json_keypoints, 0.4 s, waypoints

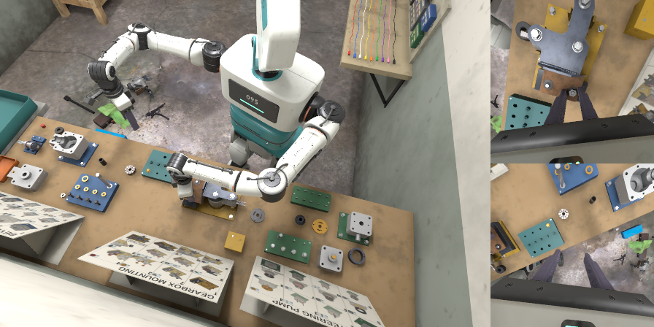R 399 -400 213, 0 0 -100, -22 -98 0, 60. L 464 -60 70, 0 0 -100, 70 72 0, 28. Base. Camera 674 333 1090, -39 -26 -88, -59 81 2
{"right": {"points": [399.4, -399.9, 332.5, 408.0, -360.9, 212.5, 390.6, -439.1, 212.5]}, "left": {"points": [464.3, -60.2, 190.1, 481.3, -42.8, 70.1, 447.7, -77.5, 70.1]}, "base": [0.0, 0.0, 0.000]}

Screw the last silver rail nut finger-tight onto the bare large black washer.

{"right": {"points": [399.3, -400.0, 332.2, 407.8, -361.0, 212.2, 390.4, -439.2, 212.3]}, "left": {"points": [464.2, -57.1, 265.5, 481.0, -39.5, 145.6, 448.1, -74.9, 145.5]}, "base": [0.0, 0.1, 0.000]}
